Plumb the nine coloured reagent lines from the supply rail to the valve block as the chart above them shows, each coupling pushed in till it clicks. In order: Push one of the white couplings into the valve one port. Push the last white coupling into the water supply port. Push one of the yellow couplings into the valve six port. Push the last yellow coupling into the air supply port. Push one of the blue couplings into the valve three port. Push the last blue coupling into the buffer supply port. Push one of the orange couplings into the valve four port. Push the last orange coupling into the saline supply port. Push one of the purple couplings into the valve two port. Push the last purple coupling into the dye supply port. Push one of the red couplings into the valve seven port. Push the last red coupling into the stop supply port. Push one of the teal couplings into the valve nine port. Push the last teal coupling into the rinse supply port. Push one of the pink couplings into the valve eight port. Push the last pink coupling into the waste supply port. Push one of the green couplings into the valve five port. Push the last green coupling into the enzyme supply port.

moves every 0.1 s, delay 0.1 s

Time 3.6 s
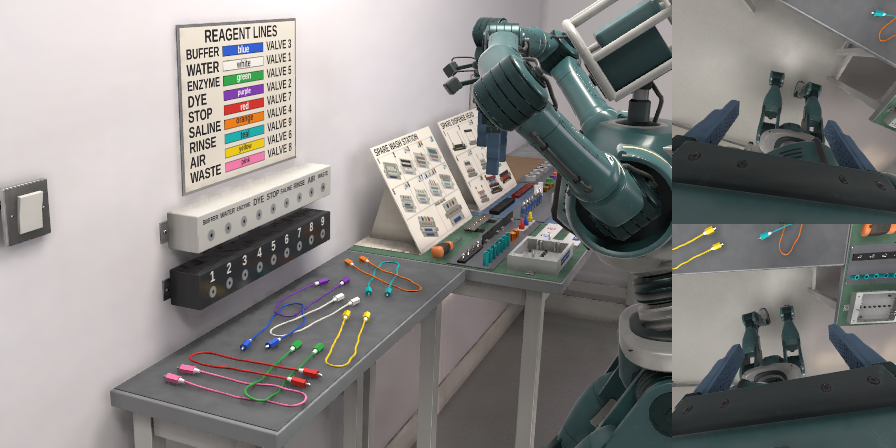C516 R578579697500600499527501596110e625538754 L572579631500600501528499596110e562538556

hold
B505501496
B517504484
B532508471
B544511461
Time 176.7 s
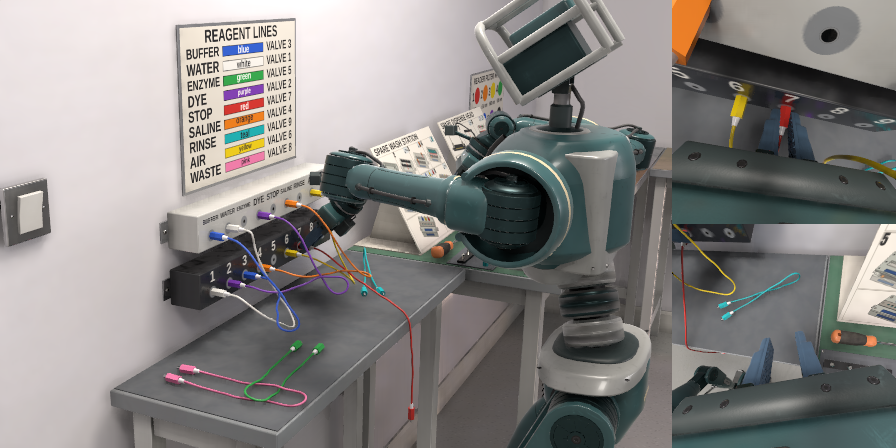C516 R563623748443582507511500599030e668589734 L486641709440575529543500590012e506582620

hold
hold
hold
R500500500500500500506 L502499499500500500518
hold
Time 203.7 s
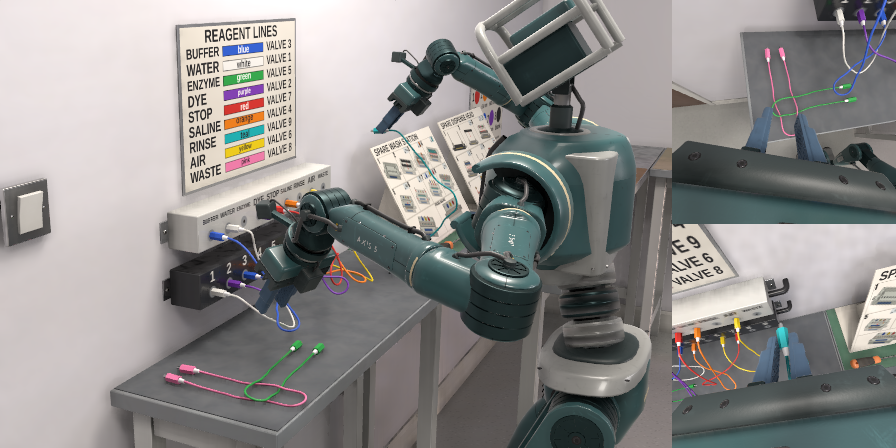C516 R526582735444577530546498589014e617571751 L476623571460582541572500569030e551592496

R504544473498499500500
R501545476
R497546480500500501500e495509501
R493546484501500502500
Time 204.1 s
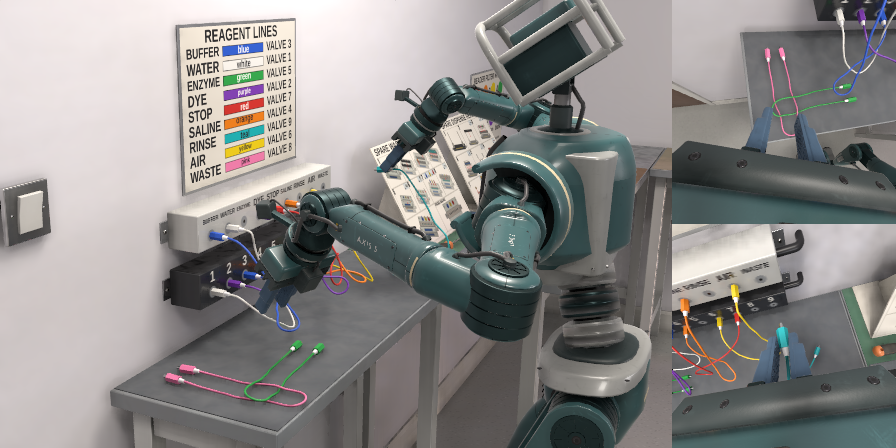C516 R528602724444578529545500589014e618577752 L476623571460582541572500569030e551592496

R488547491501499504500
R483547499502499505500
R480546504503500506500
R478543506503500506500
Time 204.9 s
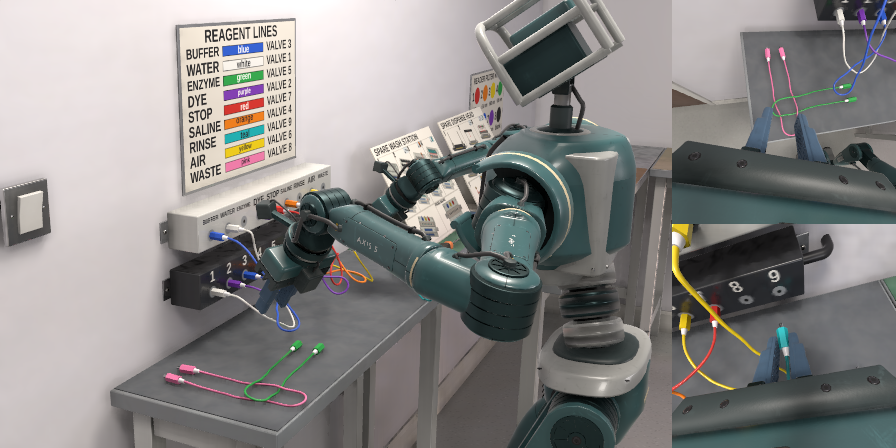C516 R511639725435569533545501589014e607591751 L476623571460582541572500569030e551592496

R483506509
R490503506
R496501503
hold
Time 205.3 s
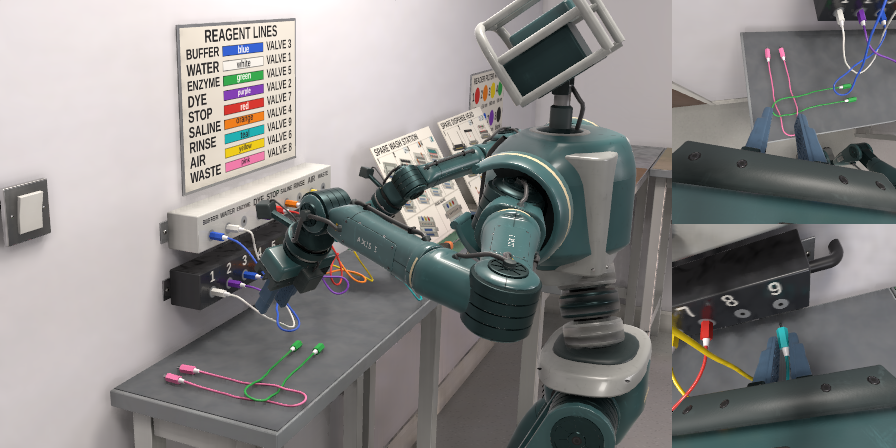C516 R504642728435568533545500589014e603593751 L476623571460582541572500569030e551592496

hold
hold
hold
R497499503
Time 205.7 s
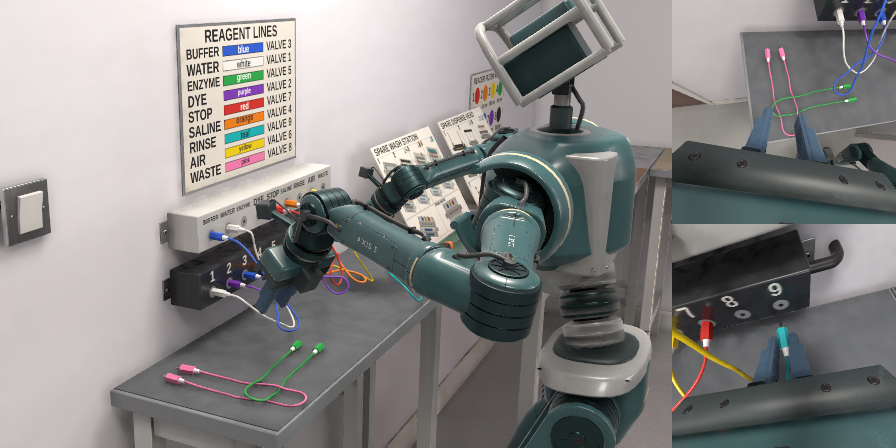C516 R504642728435568533545500589014e602593751 L476623571460582541572500569030e551592496

R495498505
R493497506500499501500
R492496507
R492497507
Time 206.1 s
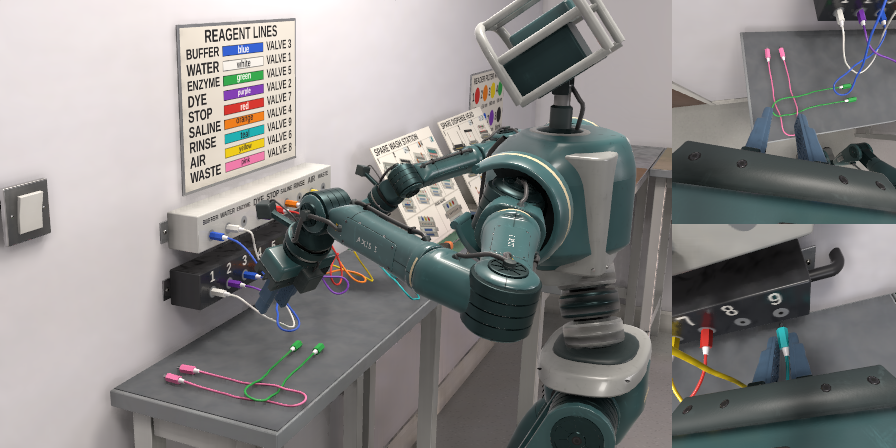C516 R501641730434568532545501589014e602593750 L476623571460582541572500569030e551592496

R492499505
R493500504
R494500504
R492499504
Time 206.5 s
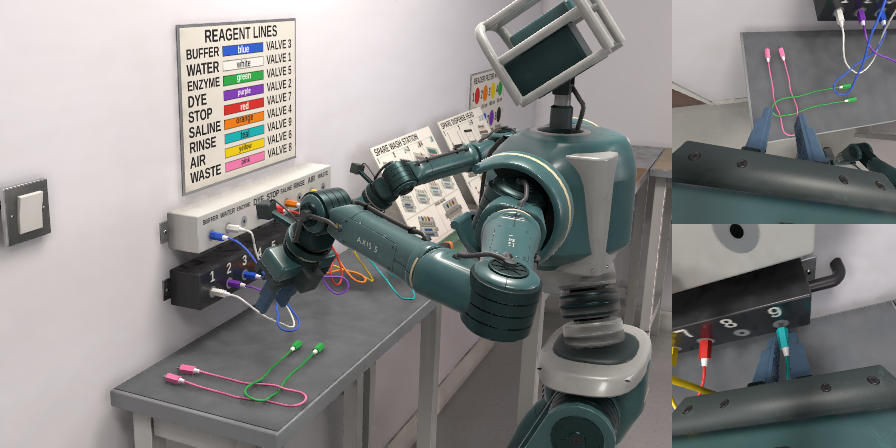C516 R499640732434568532545501589014e601592750 L476623571460582541572500569030e551592496

R490500505
R490500505
R490499506501500501500
hold
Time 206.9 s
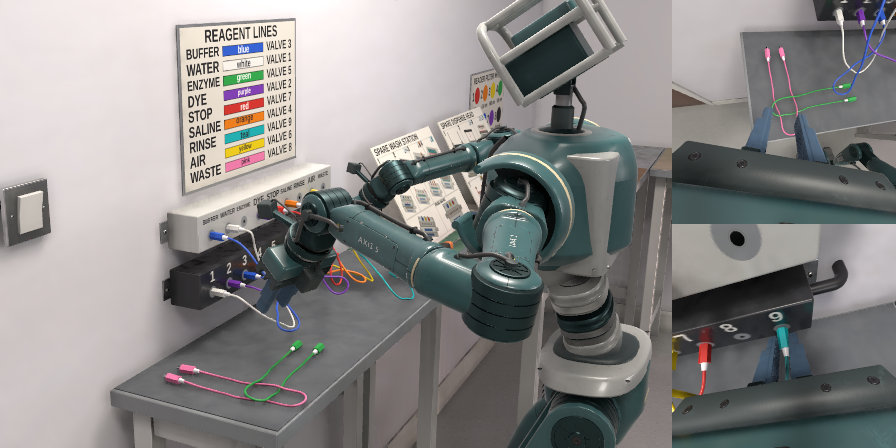C516 R497640733435569532545501589014e599592750 L476623571460582541572500569030e551592496

hold
R497499502
R501499500
hold
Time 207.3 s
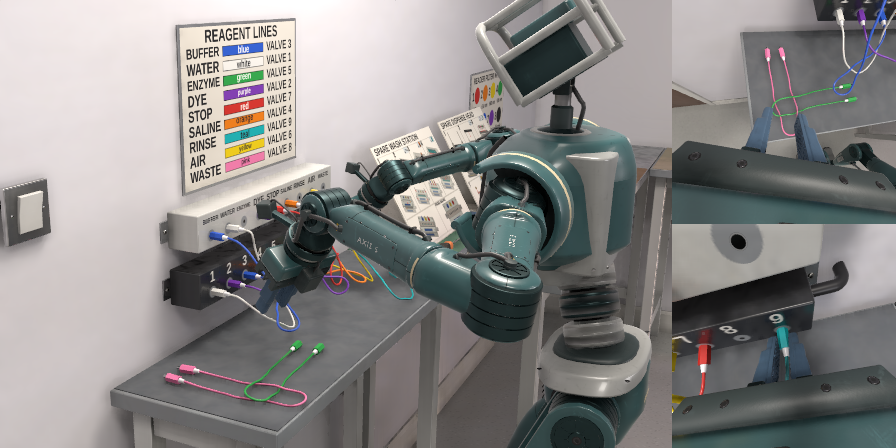C516 R497640733435569532545500590014e599592750 L476623571460582541572500569030e551592496

R501499500
hold
hold
R501499500500500500517
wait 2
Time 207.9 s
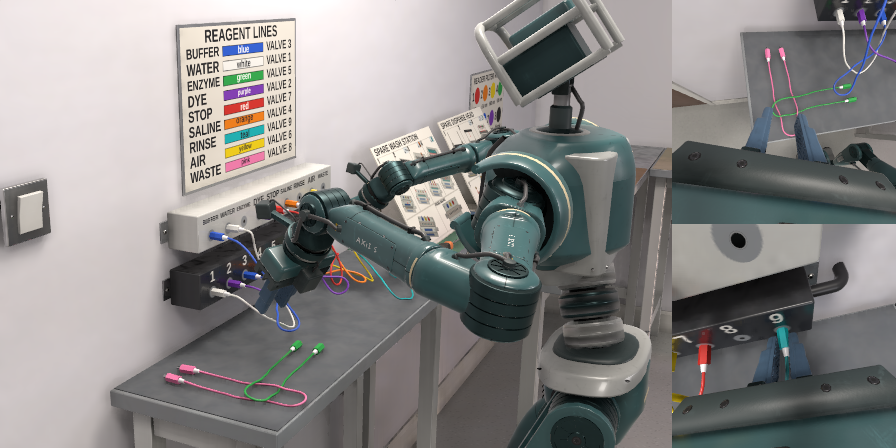C516 R497640733435568532544500590014e599593750 L476623571460582541572500569030e551592496

hold
hold
hold
R501499499
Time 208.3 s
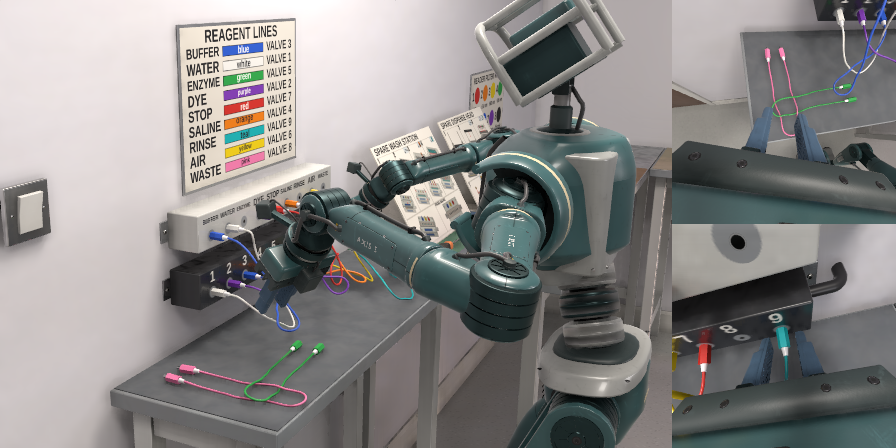C516 R497640733434568532545500590031e600593750 L476623571460582541572500569030e551592496

R503497498
R507493497e504495501
R511489494e507493502
R516484492e511490503
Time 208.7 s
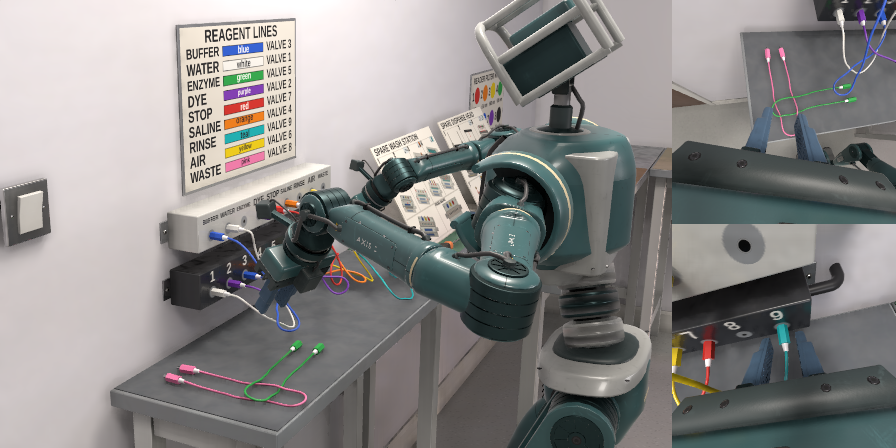C516 R499638732434568532544500590031e601592750 L476623571460582541572500569030e551592496

R522478489
R527474487500500499500
R531473484499501498500
R533477486498502496500
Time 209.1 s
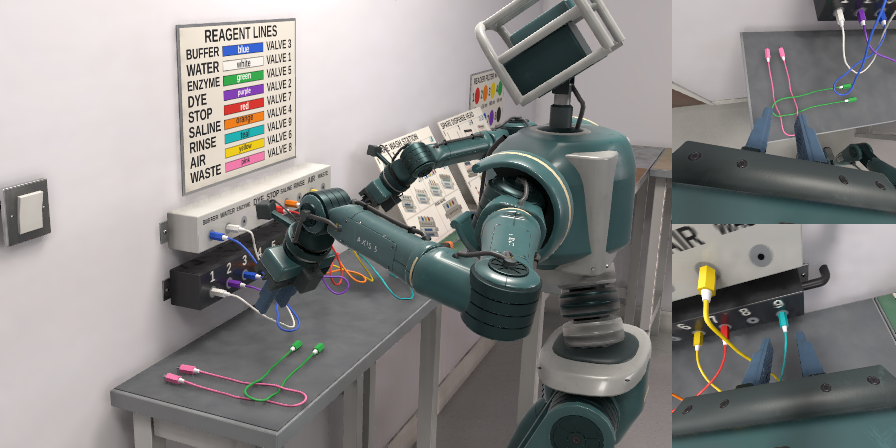C516 R510628727435569532545500590031e607587752 L476623571460582541572500569030e551592496

R534486490497505494500
R531499498497511494500
R527513507497516495500
R523526517497520496500
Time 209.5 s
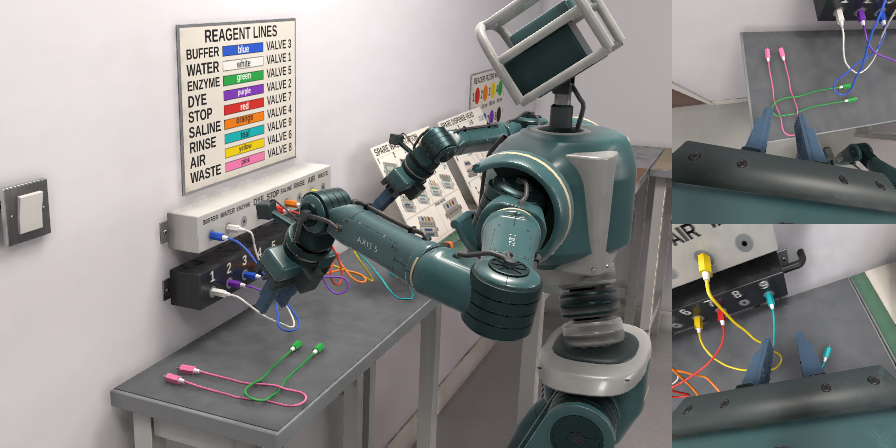C516 R524624724444575537555500584031e613584752 L476623571460582541572500569030e551592496

R520535524496524496500e500507500
R517539525496525496500
R514539523495523496500
R512537519495519497500
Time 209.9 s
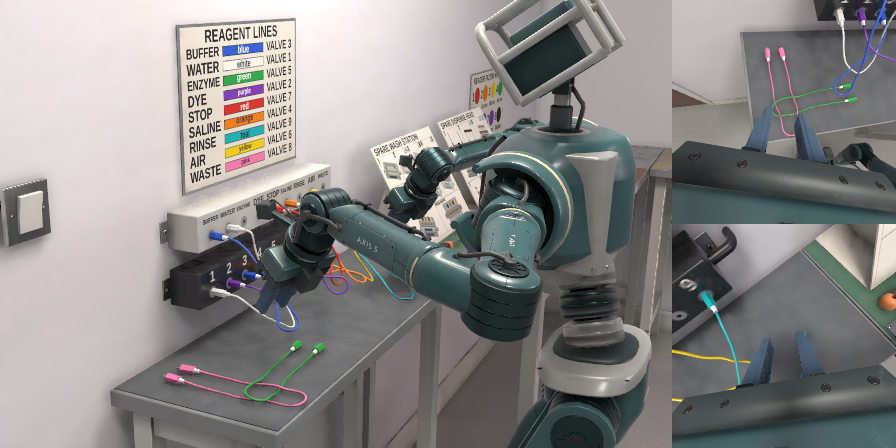C516 R533639734464580548581500559031e613588752 L476623571460582541572500569030e551592496

R509532514496513498500
R506525508498508498500
R503517503499504499500
R500510501
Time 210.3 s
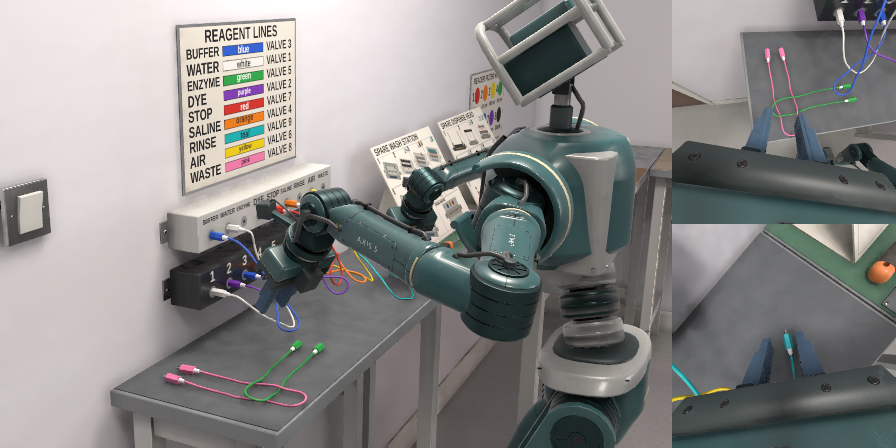C516 R536652739476583550590500543031e612593752 L476623571460582541572500569030e551592496

hold
hold
hold
R500508500500499499500
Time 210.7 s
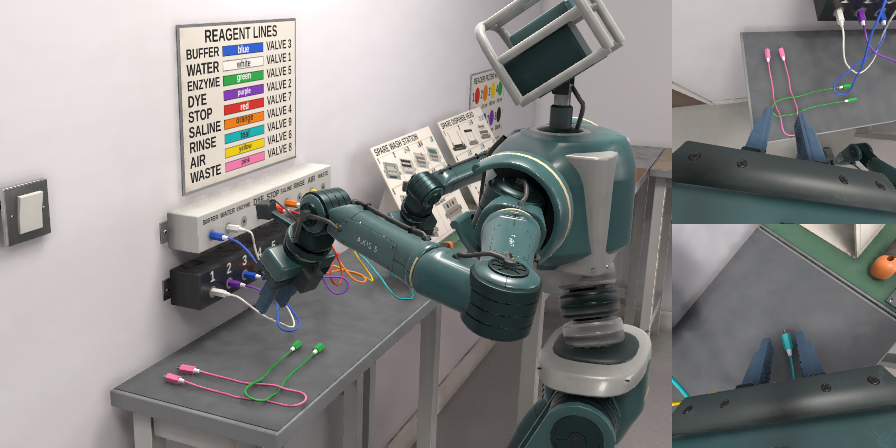C516 R536654740476583550590500543031e612594752 L476623571460582541572500569030e551592496

R499516500499498499500
R499522500499498500500
R499524501500498500500e497505499
R500520500
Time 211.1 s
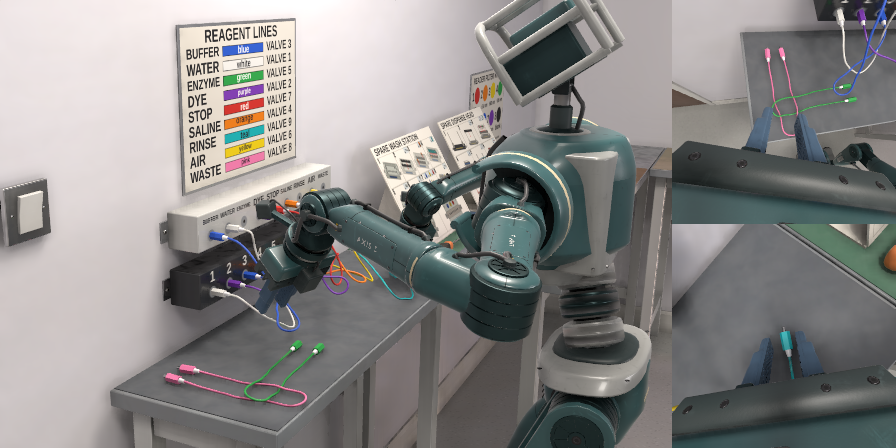C516 R536662740476584548589500545031e612596751 L476623571460582541572500569030e551592496

R500512500
R500506500
hold
hold
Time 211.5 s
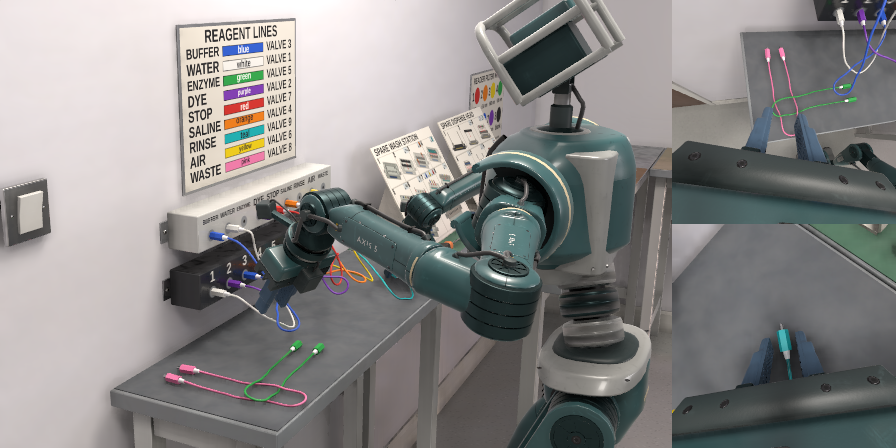C516 R536666740475584548589500546031e610597751 L476623571460582541572500569030e551592496

hold
R500500500500500500469
hold
hold
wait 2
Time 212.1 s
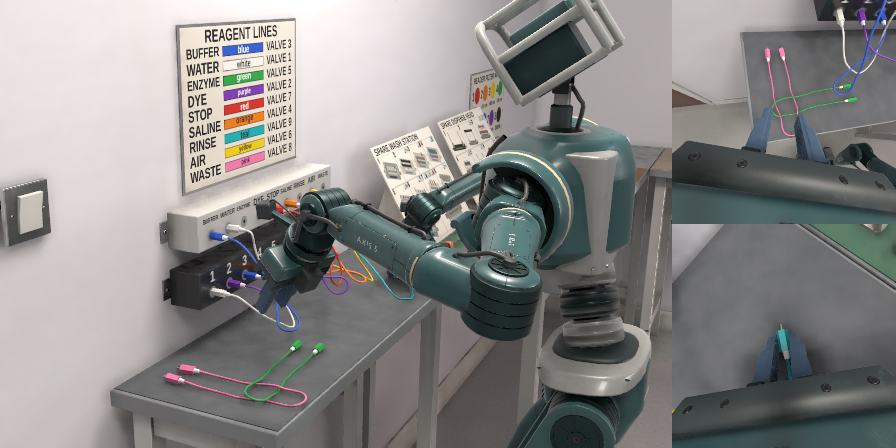C516 R536666740475584548589500546014e610597751 L476623571460582541572500569030e551592496

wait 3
R501498499
R503495497
R504492491
R505489484
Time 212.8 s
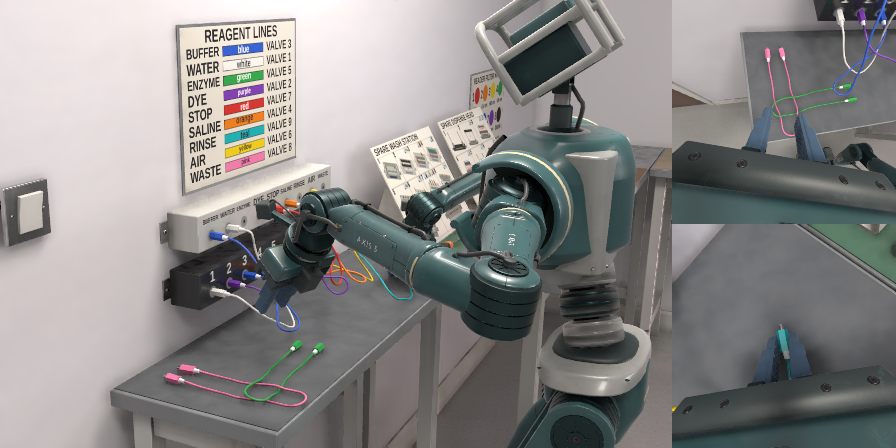C516 R536665739475584548589500546014e611597751 L476623571460582541572500569030e551592496

R503485477
R500480471
R495476468
R491473467e470495496
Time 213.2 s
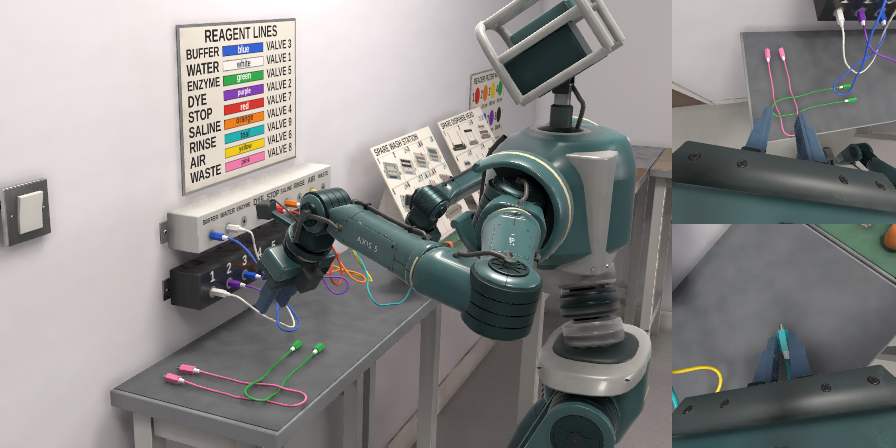C516 R538659729475584548589500546014e607597751 L476623571460582541572500569030e551592496

R488469468500499500500e467491494
R486466471500498500500e467489492
R485464474500498500500e469488491
R484461478500497500500e472478491
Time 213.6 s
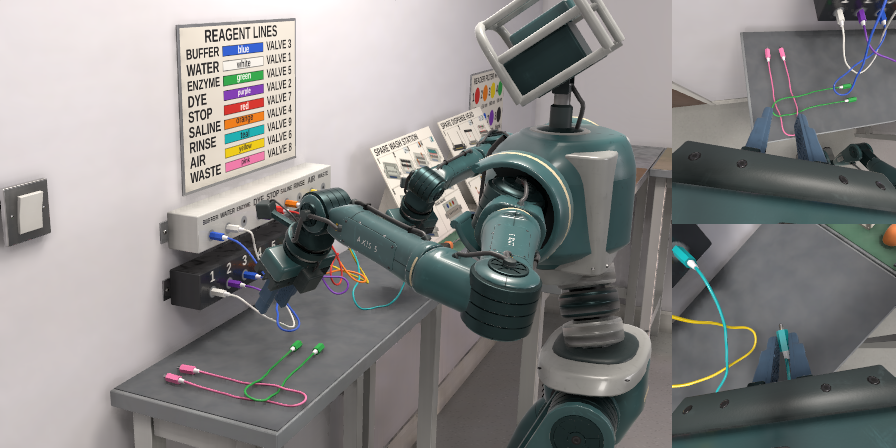C516 R533645715474584548588500547014e593593748 L476623571460582541572500569030e551592496

R483458483500495500500e479461492 Le500499500
R483455488500493500500e487456493
R481452492500491500500e494466494 Le500503501
R480451495500489500500e497474495
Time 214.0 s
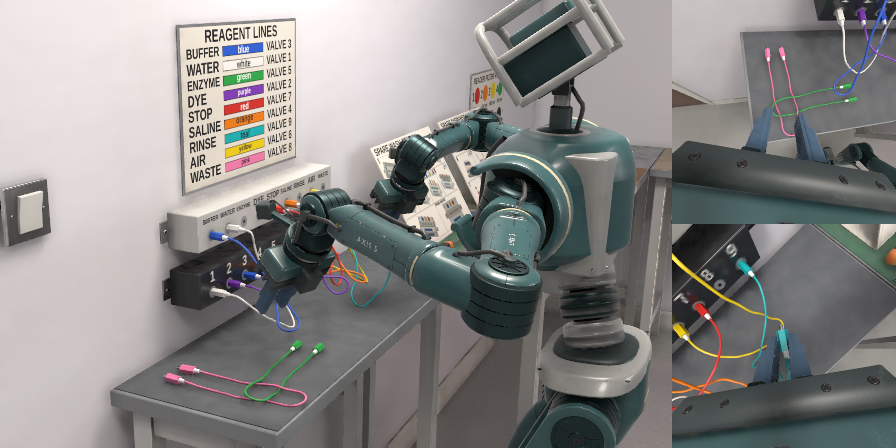C516 R525626707471584546584500554014e584579744 L476623571460582541572500569030e551591496

R477452496500487500500
R473454495500485500500
R468461494501482501500
R464471493501481501500
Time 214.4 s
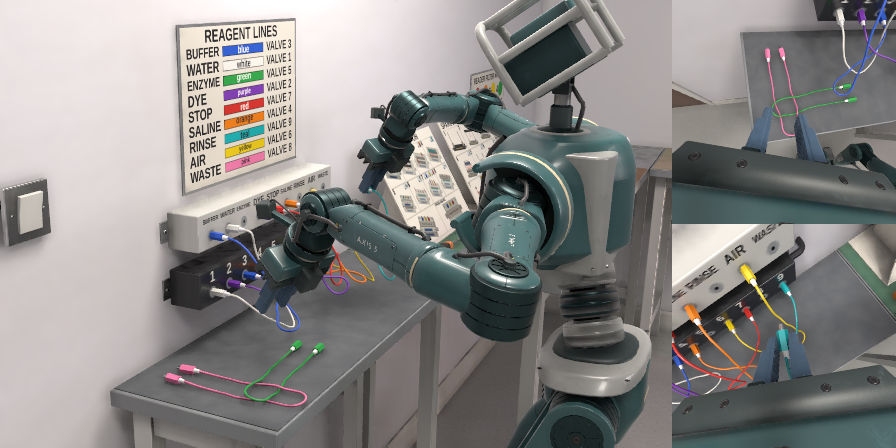C516 R515605705463584539572500569014e582569742 L476623571460582541572500569030e551592496

R464488494500481501500
R467505496500483501500
R473520499500488501500
R479529502500493501500
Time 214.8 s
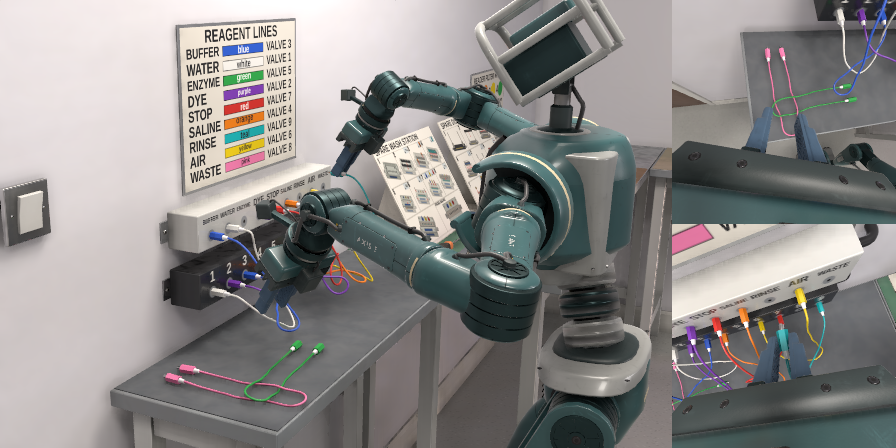C516 R500598702453584527550500587014e578568739 L476623571460582541572500569030e551592496

R484530505500496501500
R488525505
R492517504500500500500
R495510503
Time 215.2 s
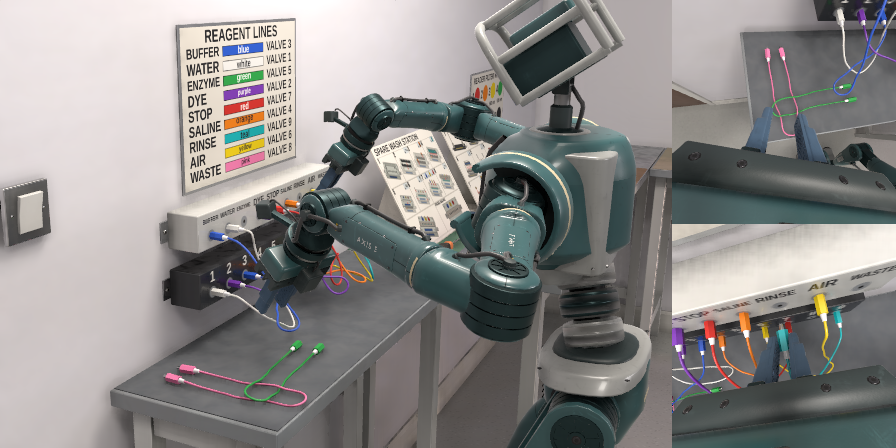C516 R492610703450583524543501590014e576575740 L476623571460582541572500569030e551592496

hold
R499501500
hold
R500500500
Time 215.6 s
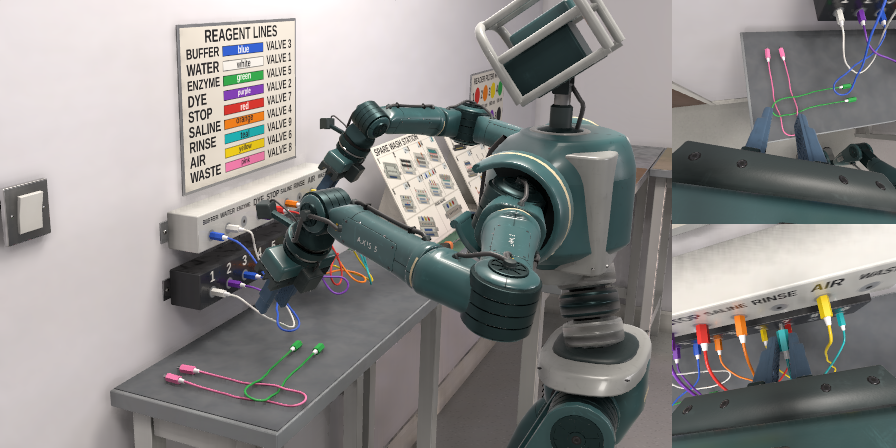C516 R491613704450583524544500590014e575577739 L476623571460582541572500569030e551592496

hold
R500500501
R497500503
R494500505
R492499505500501499500
R491499505
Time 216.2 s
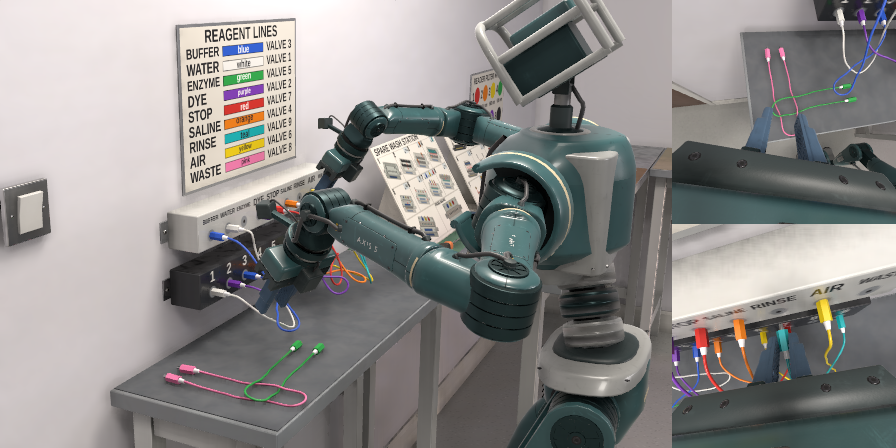C516 R489613705450583524544500590014e575577739 L476623571460582541572500569030e551592496

R491500505
R492500505
R493500504
R492500505
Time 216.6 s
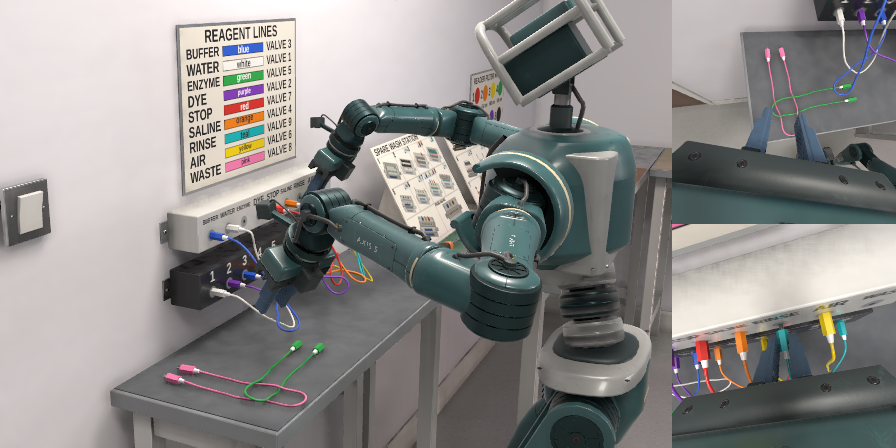C516 R486613707451584524544500590014e573577738 L476623571460582541572500569030e551592496

R490500506
R490500506
hold
R494500504
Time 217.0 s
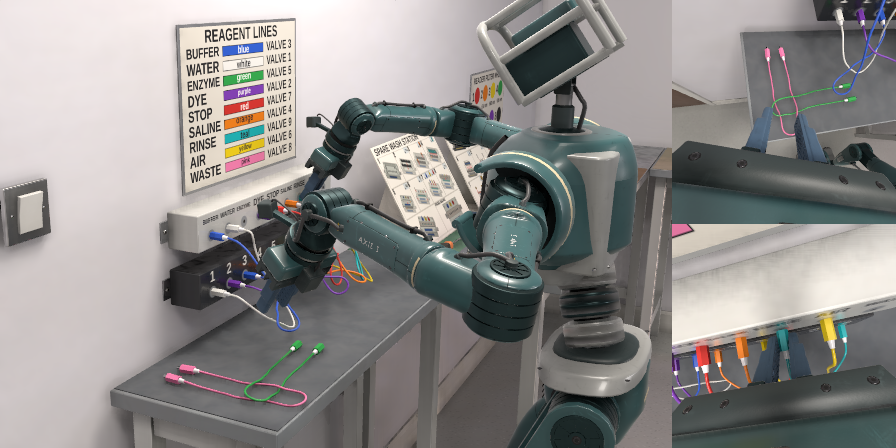C516 R484613708452585524544500590014e572577737 L476623571460582541572500569030e551592496

hold
hold
R498500502
R502500500
R503500499
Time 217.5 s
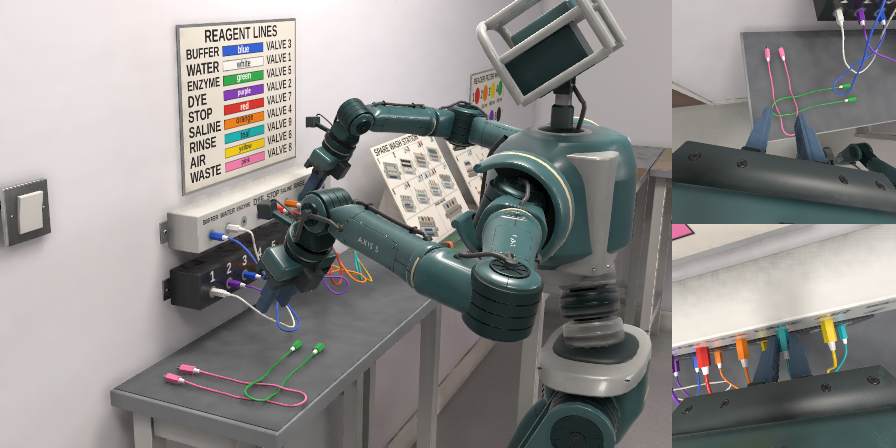C516 R484613708452584524544500590014e572577737 L476623571460582541572500569030e551592496

hold
hold
R501499500500500500500
hold
hold
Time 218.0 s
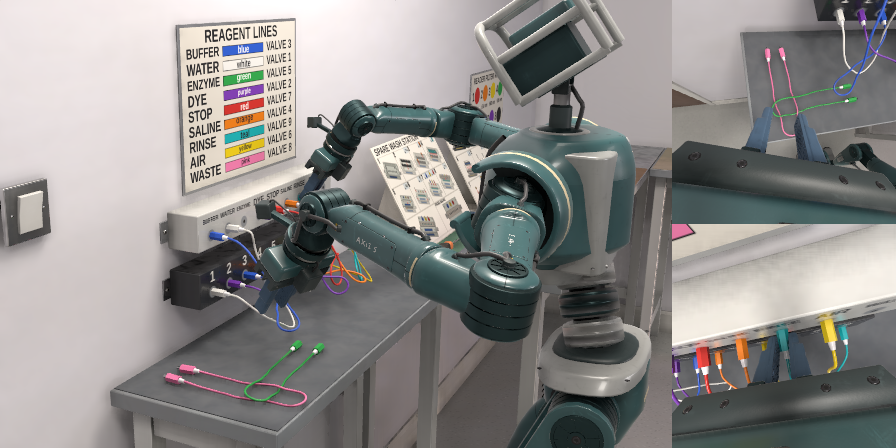C516 R484613708451584524544500590014e572578738 L476623571460582541572500569030e551592496

hold
R500500500
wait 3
R501500500500500500517
hold
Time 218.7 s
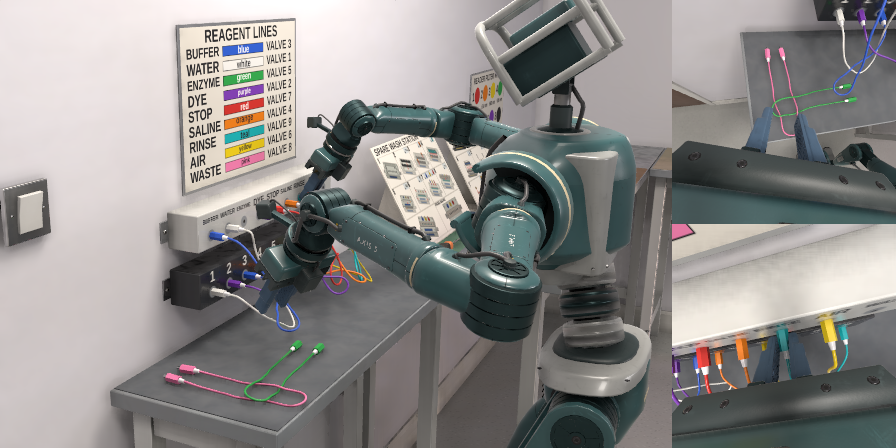C516 R484613708451584524544500590014e572578737 L476623571460582541572500569030e551592496

hold
hold
R500499500
R503497499
